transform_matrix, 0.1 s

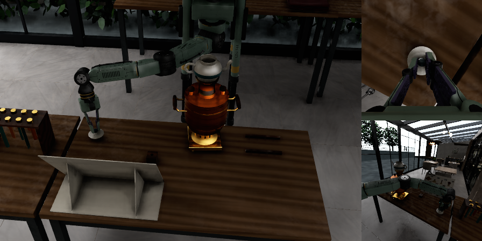R 692 -503 60, 27 15 -95, 50 -87 0, 15. Base. Camera 2015 36 1243, -76 -8 -64, -10 99 0
matrix: 0.824 0.499 0.268 0.692 0.476 -0.866 0.151 -0.503 0.308 0.003 -0.952 0.060; gripper: 0.015
base: 0.000 0.000 0.000

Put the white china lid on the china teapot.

matrix: 0.824 0.499 0.267 0.692 0.476 -0.866 0.151 -0.503 0.307 0.003 -0.952 0.079; gripper: 0.009
